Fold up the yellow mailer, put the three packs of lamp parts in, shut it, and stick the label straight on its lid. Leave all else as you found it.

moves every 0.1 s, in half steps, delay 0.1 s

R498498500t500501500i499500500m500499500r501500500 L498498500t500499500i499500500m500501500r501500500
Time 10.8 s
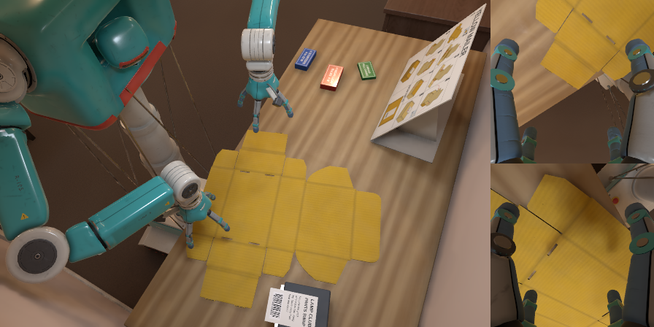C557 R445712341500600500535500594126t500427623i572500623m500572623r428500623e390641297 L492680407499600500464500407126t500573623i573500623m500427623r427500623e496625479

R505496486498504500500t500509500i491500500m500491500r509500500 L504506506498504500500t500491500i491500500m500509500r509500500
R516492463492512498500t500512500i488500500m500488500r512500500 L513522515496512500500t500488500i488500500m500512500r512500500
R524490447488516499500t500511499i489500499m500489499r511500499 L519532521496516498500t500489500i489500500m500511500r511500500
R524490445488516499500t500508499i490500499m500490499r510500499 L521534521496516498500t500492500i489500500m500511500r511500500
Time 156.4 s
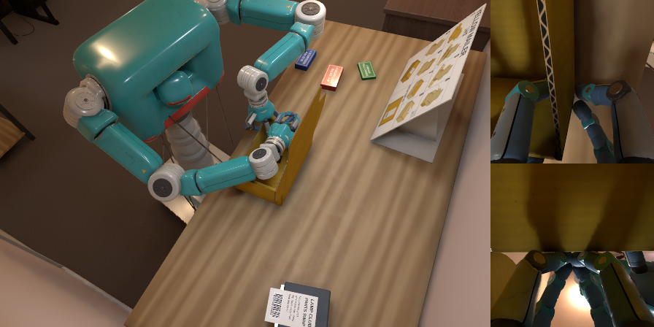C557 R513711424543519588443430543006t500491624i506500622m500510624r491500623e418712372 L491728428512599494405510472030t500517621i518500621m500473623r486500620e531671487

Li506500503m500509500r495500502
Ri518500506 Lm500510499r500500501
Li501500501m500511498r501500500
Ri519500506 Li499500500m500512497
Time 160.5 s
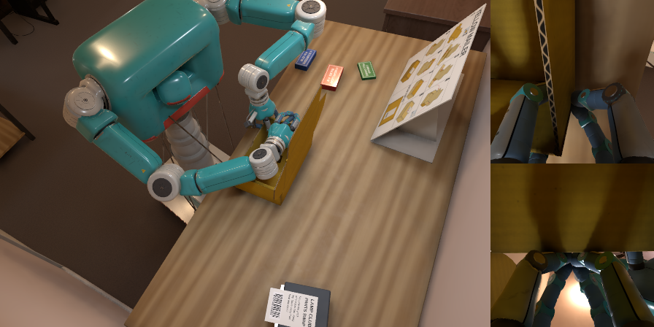C557 R513711424543518588443430542006t500491623i506500622m500510624r491500623e418711372 L492728429512599493405510472011t500507617i512500620m500483622r495500616e532671489

R502540496i527500507 L498508504i485500491m500523486
R502540498i528500507 Li484500490m500522487
R504542500i529500507 L498510504r507500496
L498512504
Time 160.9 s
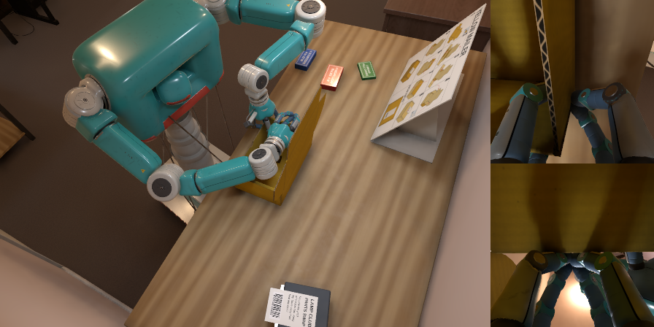C557 R513711424544518588443430543006t500491623i506500622m500510624r491500623e418712372 L492729429513599493405510472011t500507617i512500620m500483622r495500616e532672489

R504546500i530500508 L498514504t500498499
R504548498i531500508
Ri532500508
R504548498
Ri533500507
Ri534500507
hold
Ri535500507
Rt500499500i536500507 Li485500491m500521488
L498508502t500502501i490500495m500516492r501500500
Ri537500507 L500502502t500509504i502500500m500504497r491500504
Rt500499500i538500507 L500506502t500514506i510500503m500496501r483500507
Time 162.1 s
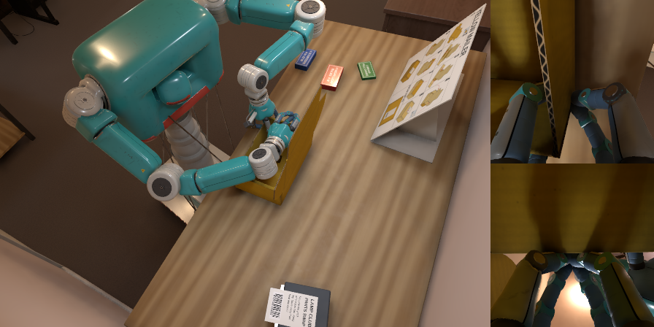C557 R513711424544518588443430543006t500491623i505500622m500510624r491500623e418712372 L492729429513599493405511471012t500508617i512500620m500483622r495500616e532672489

Ri539500507 L500514502t500512505i511500503m500495501r482500507
L500516500i510500503m500494501r488500504
Ri540500507 L504512498t500503501i505500502m500496501
L504508500i501500500m500499500
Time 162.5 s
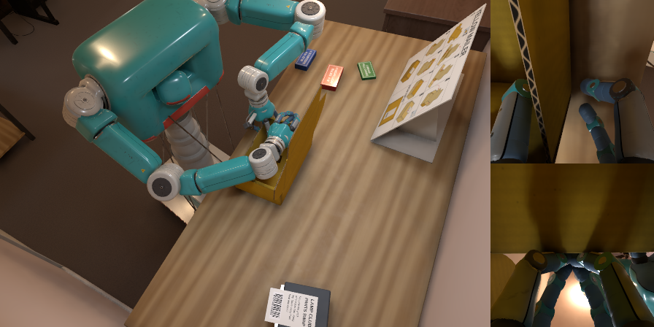C557 R513711424544518588443430543006t500491623i506500622m500510624r491500623e418712372 L491731430512599494404510472030t500521623i522500623m500478623r479500623e532673489

Li499500500
hold
Rt500498501 Lt500495500i496500500m500504500r505500500
Lt500487500i488500500m500512500r512500500
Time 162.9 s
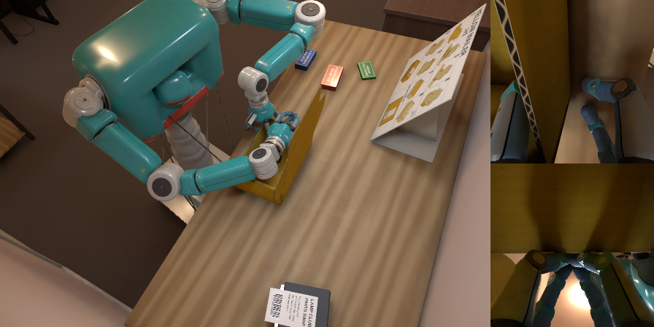C557 R513711424544518588443430543006t500491623i506500622m500510624r491500623e418712372 L491732430512599493404510472032t500522623i523500623m500477623r477500623e532673489

Ri541500507 Li488500500m500512500r512500500
Lt500496498i493500498m500506498r507500498
Lt500491493i482500489m500518489r516500490
L502500498t500483486i471500477m500529477r526500479
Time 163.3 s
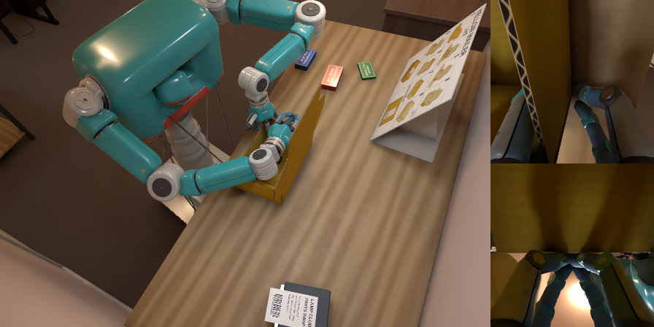C557 R513712423544518588443430543006t500491623i505500622m500510624r491500623e418711372 L492732430512599494405510472014t500511622i516500624m500484624r488500622e532673489

Lt500479484i466500470m500536470r528500474
Lt500485488i468500473m500533473r523500480
Rt500497501i541500508 Lt500483486i465500467m500536467r526500475
Ri542500508
R502540510 Li465500468
R502532510i543500508 Lt500484487
R502524510 Lm500536468
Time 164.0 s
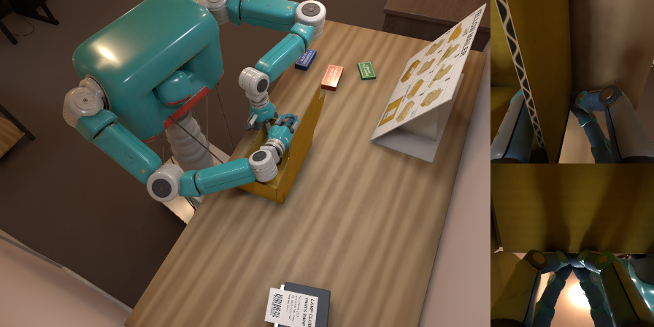C557 R513712423544518588443430543005t500491622i506500621m500510624r491500623e418712372 L492732430512599494405510471006t500505617i513500622m500485622r495500618e532674489

R502516510t500497502i543500508 Lr526500476
R500508510
R500502510i542500507
R498498510t500502499i539500505 Li467500470
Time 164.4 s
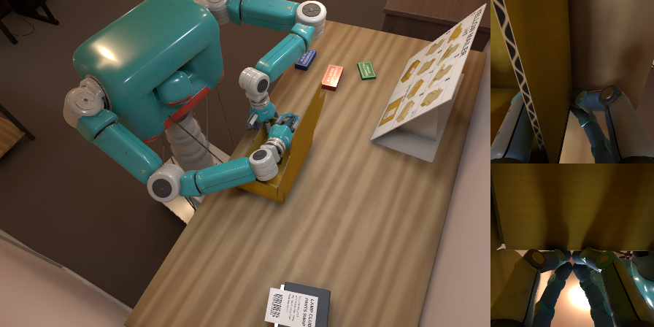C557 R513711422545519588443430544008t500489624i510500624m500510624r491500623e418711372 L492732430512599495405510471006t500505617i512500621m500486622r495500618e532674489

R496502510 Li468500471m500536468
Ri528500502
Ri522500502
Ri519500502
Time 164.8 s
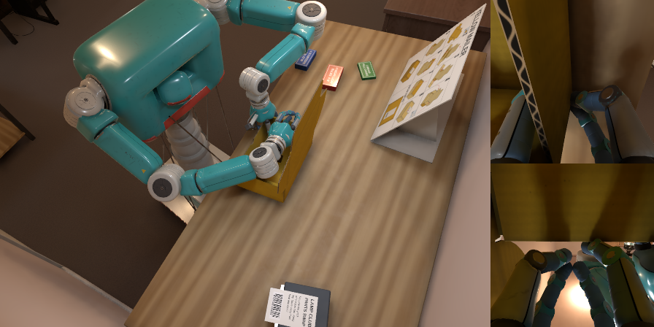C557 R513710423544519588443430544006t500490623i522500628m500510623r491500623e418711371 L492732430512599495405510471005t500505617i511500621m500486622r495500618e532674489

Ri516500502
Ri514500502
Ri511500502
Ri509500502
R498508506t500496500i512500501m500504500r495500500
R498500506t500495500i513500500m500505500r494500500
R500490508i512500500
R503490518500498500500i510500500
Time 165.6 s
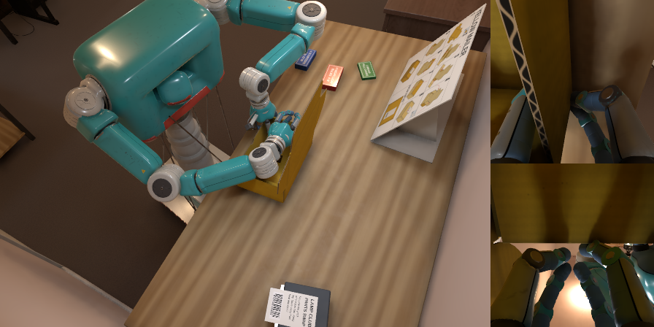C557 R513710423544519588443430544011t500487623i520500626m500512623r488500623e418711371 L492732430512599495405510471005t500505617i511500621m500486622r495500618e532674489

R505494528500496500500t500505500i496500499m500496500r504500500 Li468499472
R505498524i491500498
R502502510i490500498 Lm499535468
Ri491500499 Li469499472m499535468
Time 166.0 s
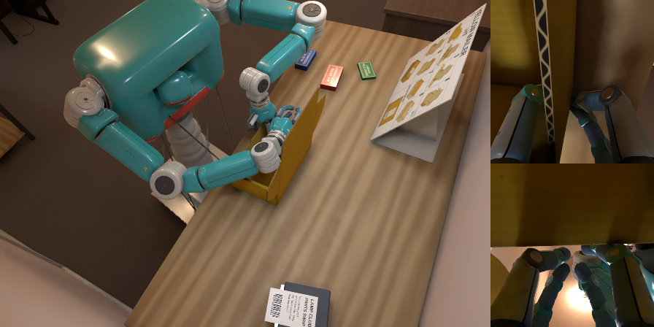C557 R514708427542520588443430543009t500489623i520500625m500512624r488500623e420710373 L492732430512599494405509472005t500505617i511500621m500486622r495500618e532674489

R498502502i493500499 Li469499472m499535468
R500508502i494500499 Li469499472m499535468
R500514502 Li469499472m499535468
R498520502t500499500 Li469499472
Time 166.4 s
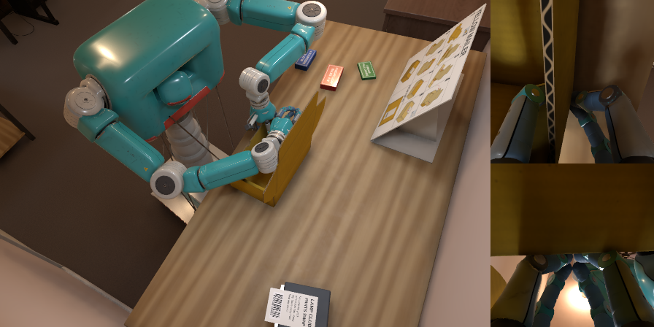C557 R514709427543520588443430543005t500492623i511500623m500510623r490500623e420710373 L492732430512599494404510472005t500505617i511500621m500486622r495500617e532673489

R498526500 Li469499472
R498534500t500497501i499500500 Li469499472
R500540500t500496501 Li469499472m499535467
R500540500t500495501 Li469499472m499535467
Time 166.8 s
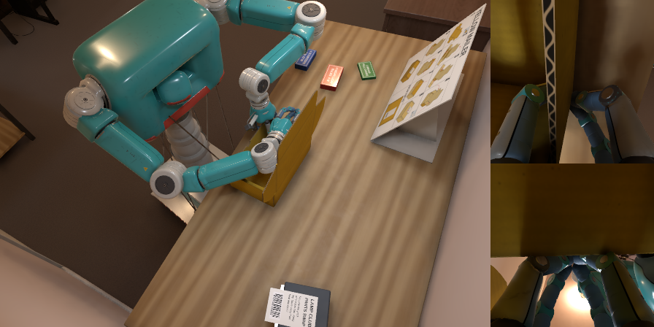C557 R514710427543520588442432544003t500494623i509500623m500510623r490500623e420710374 L492732430512599494404510472005t500505617i511500621m500486622r495500617e532674489

Li468499472m499535468
Rt500494501 Li468499472m499535468
Li468499472m499535468
R500538500t500493502i501500500 Lt500486488i471499475m499533471r523500479
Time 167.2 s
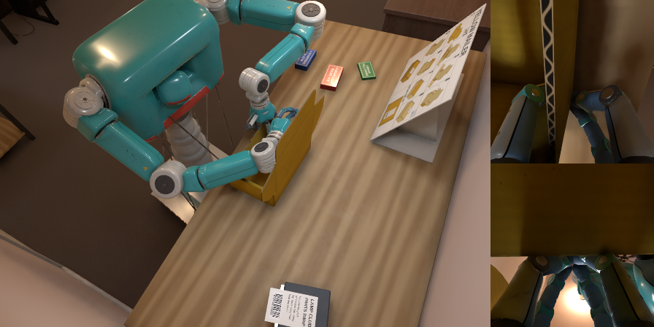C557 R514710427543521588441432545002t500494622i508500623m500510623r490500623e420710373 L492732430512599494404510472005t500505617i511500621m500487622r495500617e532674489

Rt500492502 Lt500490493i476499482m499528479r518500486
Rt500491502 Lt500493495i481499486m499524483r514500490
R500540498 L498496500t500495497i484499490m499520487r510500493
R498542498t500490503 L498498500t500496498i486498492m498518489r508500495
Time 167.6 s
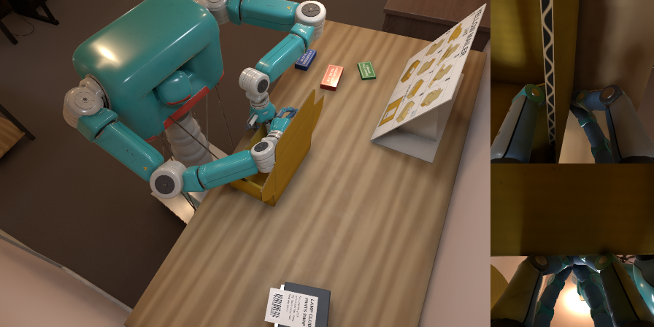C557 R514710427543522588441433545003t500494622i508500623m500510623r490500623e420710373 L492732430512599494405510472006t500506618i511500621m500487622r495500617e532674489

R498542496i502500500 Lt500497499i488498493m498516490r506500496
R500544496t500489503 L498500500t500498499i489498494m498515491r505500497
R500544498 Li490498494m498514492
R500546498t500488503i503500500 Lt500498498i491498494m498513492r504500497
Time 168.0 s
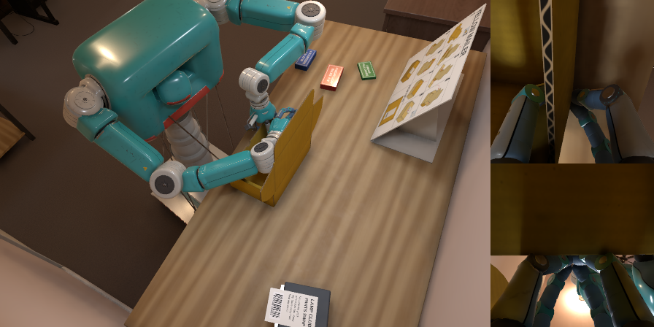C557 R514711427543521588441433545003t500493622i508500623m500510623r490500623e420710373 L492732430512599493405510472007t500507619i512500621m500486622r494500618e532674489

R500548498 Lt500498499i491498495m498513493r504500498
R500550498t500487503 Lt500499499i492498495m498513493r503500498
Ri504500501 Li492498495m498512493
R504500498500500500500m500499500r501500500 L504500498i491500494m500511494
Rt500486504i505500501
L502498500i491500495
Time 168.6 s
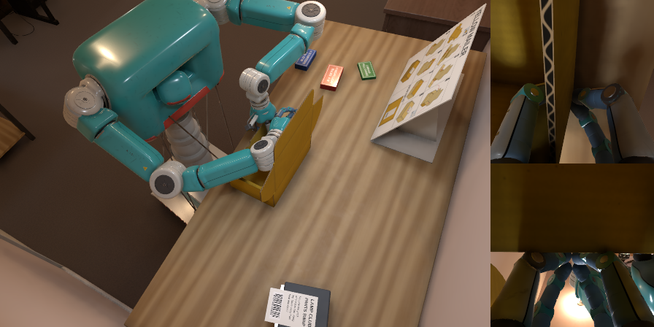C557 R514710427543525587441435548011t500485624i510500623m500510623r490500623e420709373 L493733429512599494404510472008t500508619i512500620m500486621r494500618e532674489

Rt500496501i499500500
R498506502t500499500
R498504502t500496499i503500500m500505500r495500500
R498492502t500495499 Lt500501501i496500498m500506498r499500501
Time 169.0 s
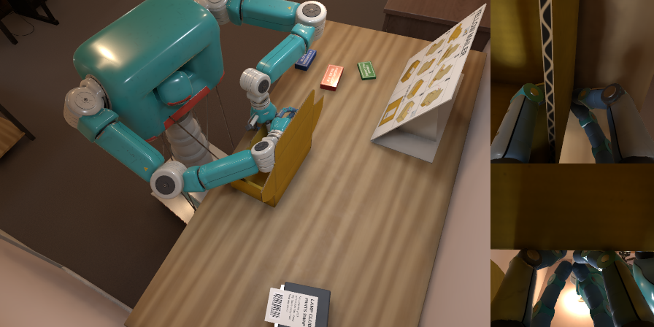C557 R514710427543522587440434546012t500483625i510500623m500509623r491500623e420710373 L493733429512599494404510472008t500508619i512500621m500486621r494500618e532674489

R498478502t500495499i504500500m500505500r495500500 Lm500505498
R500478500t500498499 Li498500499m500502499
Rt500504499 Lt500500499i501500500m500500499r501500499
R498494502t500506500 Lt500501499i502500500m500498500r499500499
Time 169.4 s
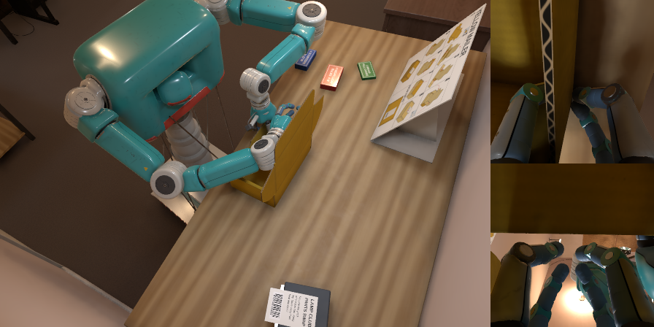C557 R514707427543522588441433545022t500479623i514500623m500514623r486500623e421709373 L493732429512599494404510472011t500509620i513500621m500485621r492500619e532674489

Rt500505500 Lt500503500i503500500m500497500r497500500
Rt500503500 Lt500504500i504500500m500496500r496500500
Lt500514502i514500501m500487501r485500503
Lt500516503i518500502m500486502r482500504
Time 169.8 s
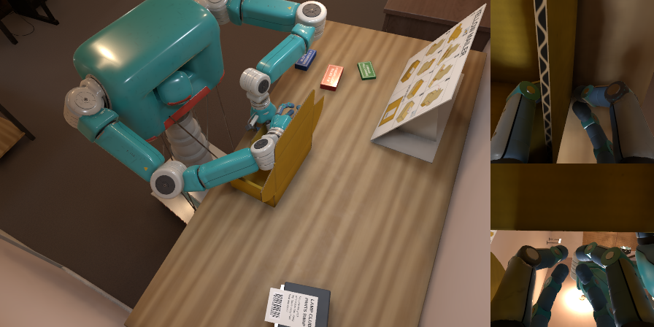C557 R514707427543522588441433545016t500485623i514500623m500515623r485500623e421709373 L493733429512599494404510472018t500513620i516500621m500482621r489500619e532674489

Lt500514503i513500502m500490502r484500504
Lt500508502i506500501m500495501r489500502
Lt500504501
Lt500502500
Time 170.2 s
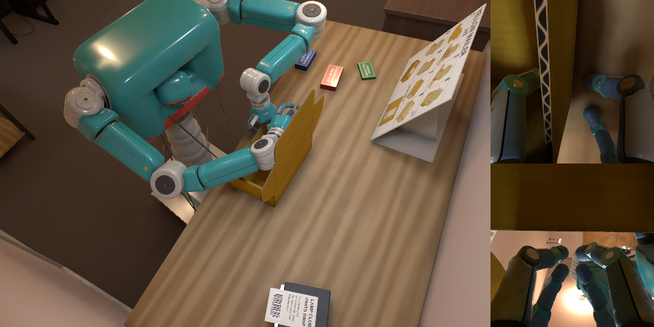C557 R514707427543521588441433545016t500485623i514500623m500515623r485500623e421709373 L493733429512599494404510472045t500529623i530500623m500470623r472500623e532674489

hold
Lt500501500
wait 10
R500496500
hold
hold
L498496500
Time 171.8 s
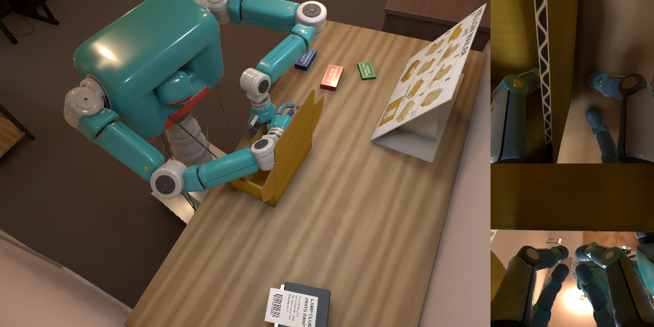C557 R515706427543521588441433545016t500485623i514500623m500515623r485500623e421709373 L493733429512599494404510472047t500530623i530500623m500470623r470500623e532674489

hold
R498496502 L498494502
R498484502 L500474502
R494472498t500497500i503500500m500503500r497500500 L500448500
R473464469490502506500t500491500i509500500m500509500r491500500 L498434500
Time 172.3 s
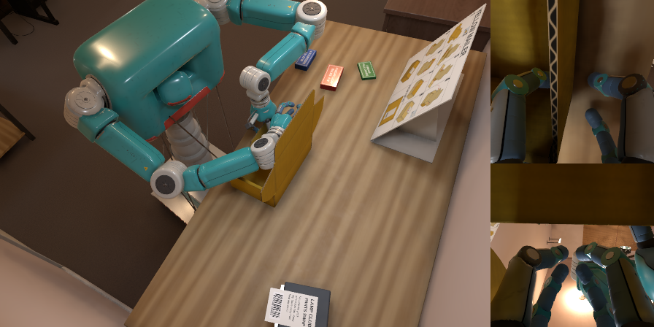C557 R514705427543521588441433545016t500485623i515500623m500515623r485500623e421708373 L493729429512599494404510472048t500530623i530500623m500470623r470500623e532673489

R447464436479502513500e465460425 L498432502
R435470419469502519500 L498426500
R432478415461504524500 L502420502t500504500i504500500m500496500r496500500
R436488413459504526500 L521422521t500512500i512500500m500488500r488500500
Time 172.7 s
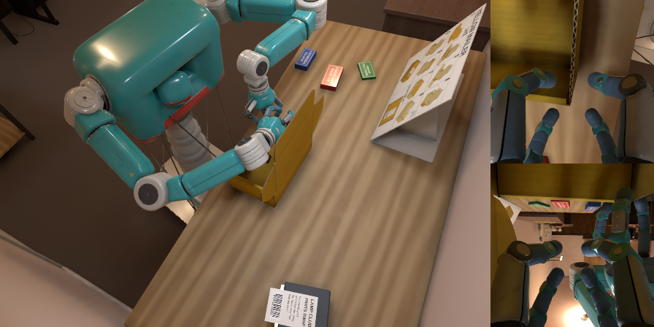C557 R504699413541542581449437558033t500477623i523500623m500523623r477500623e415701359 L493714429512599494404510472048t500531623i531500623m500470623r470500623e532664489

R438496410459504526500 L546432544500498500500t500519500i520500500m500480500r480500500
R440502412459504526500 L569460567500490500500t500524500i525500500m500475500r475500500
R442504412459504524500 L583488581500478502500t500519500i520500500m500480500r480500500
R442506410459504526500e469440467 L590502584500452508500
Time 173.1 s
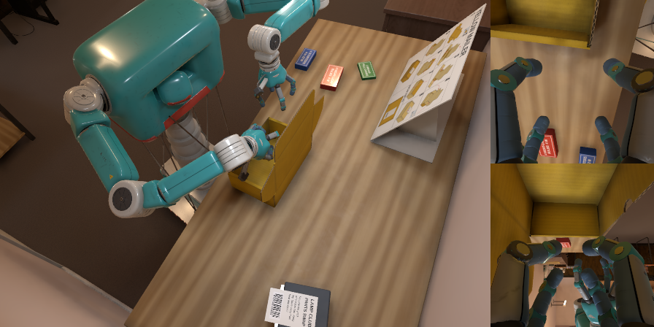C557 R490700392533571562463450578034t500476623i523500623m500523623r477500623e407687347 L504703440512599494406509467092t500553624i552500624m500448624r448500624e535657502

R442504410459504526500 L592506586502424512500
R442504412459504526500 L590506584503412514500
R442506412459504526500 L588506584501410514500
R442506410459504526500 L590506584500410510500r499500500
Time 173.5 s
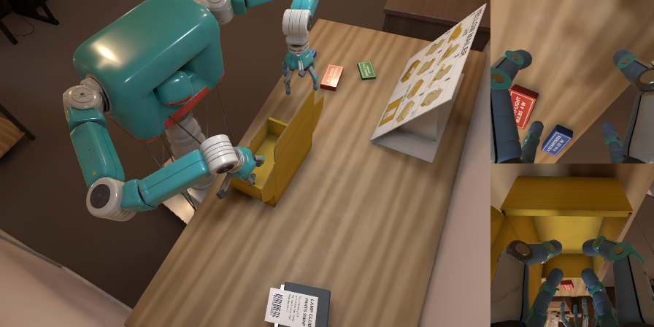C557 R478702371519592535473471592034t500476623i523500623m500523623r476500623e400675341 L524704459504600499438502422107t500560623i560500623m500440624r440500623e535656528

R446506416461504524500 L590506584500410504500e471482581
R464502445473502515500 L590508584500410502500e469482573
R485498483 L586512583500412500500e471486561
L569538569500424500500
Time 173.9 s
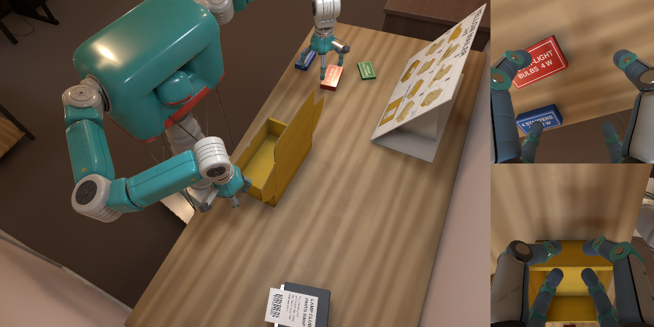C557 R468703356507599512478490597034t500476623i523500623m500523623r476500623e395668338 L543707477500600500501500400107t500560623i560500623m500440624r440500623e528653547

L552562552500442498500
L529550529500468498500
L508518510500488498500
hold
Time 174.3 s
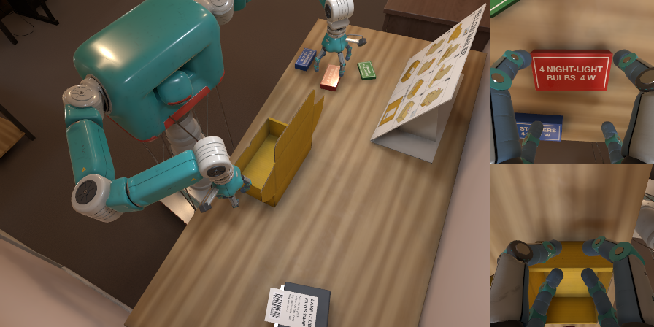C557 R469703356507599512478490597034t500476623i523500623m500523623r476500623e395668338 L553716486500600500536500407107t500560623i560500623m500440624r440500623e525654553

hold
L498496500500502500500
hold
L498508500
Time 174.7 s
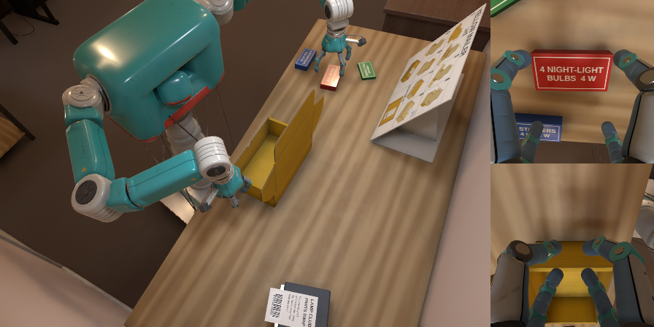C557 R469703356507599512478489597034t500476623i523500623m500523623r476500623e395668338 L553717486500600500537500407107t500560623i560500623m500440624r440500623e525654554

L500530500
L500550498
L500554498
L500548500t500496500i496500500m500503500r504500500
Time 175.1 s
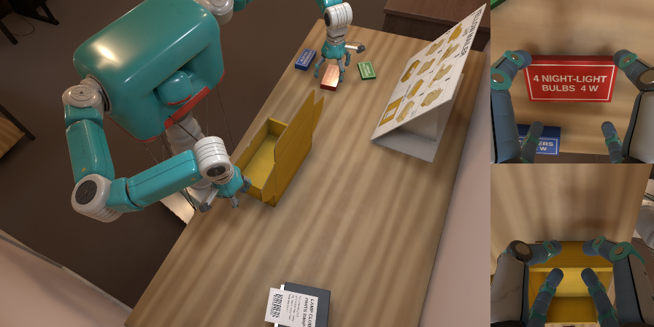C557 R469703356507599512478489597034t500476623i523500623m500523623r476500623e395668338 L553725486500600500537500407107t500560623i560500623m500440624r440500623e526656553

L498536502
L498522502t500499500i499500500m500500499r501500500
L498508502t500496501i494500501m500506501r506500501
Lt500501500i499500500m500501500r502500500
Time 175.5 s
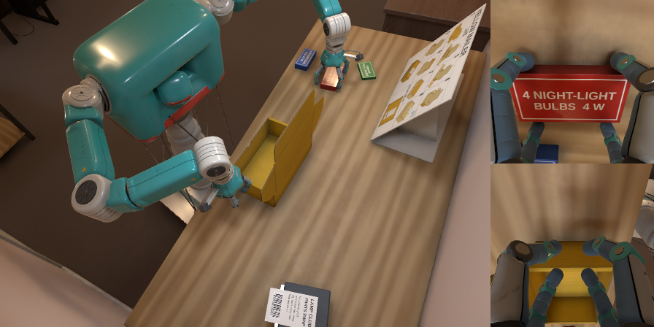C557 R469703356507599512478489597034t500476623i523500623m500523623r476500623e395668338 L553732486500600500537500407102t500557623i557500623m500442623r442500623e527660552

Lt500497500i493500500m500506500r507500500
Lt500497499i497500499m500503499r503500499
Li497500500m500503500r504500500
Lt500497500i496500500m500504500r505500500
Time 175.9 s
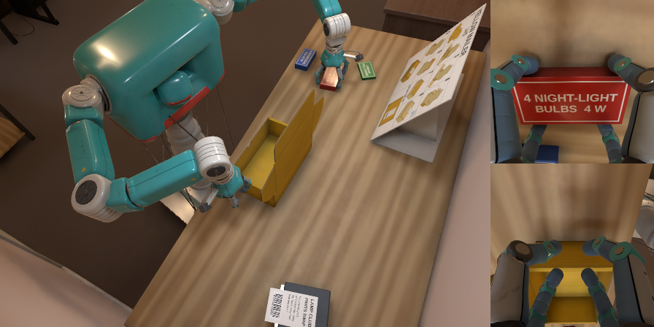C557 R469703356507599512478489597034t500476623i523500623m500523623r476500623e395668338 L553732486500600500537500407093t500554623i552500623m500447623r448500623e527660552

Lt500497500i495500500m500505500r505500500
Lt500496500r505500500
Lt500496500i495500500m500504500r505500500
Lt500501500i499500500m500501500r502500500
Lt500497501i493500500m500507500r507500500
Lt500492500i487500499m500513499r512500499
Lt500490499i485500498m500515498r514500498
Lt500491499
Lm500513499
